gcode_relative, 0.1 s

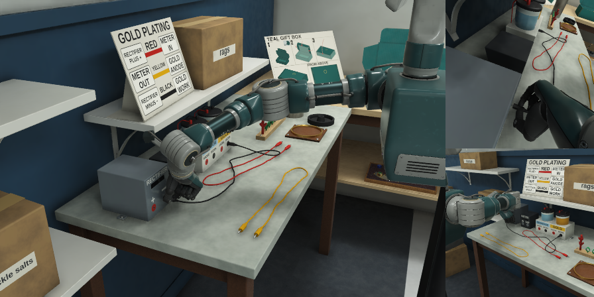R 621 87 22, 38 13 -92, -20 -96 -22, 0, tips 17 37 106, 18 56 109, 7 45 63, -10 43 56, -22 41 51. Base. Camera 203 1002 614, 26 -88 -40, -96 -28 -1

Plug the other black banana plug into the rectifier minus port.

G91 G1 X2.1 Y0.0 Z-0.8
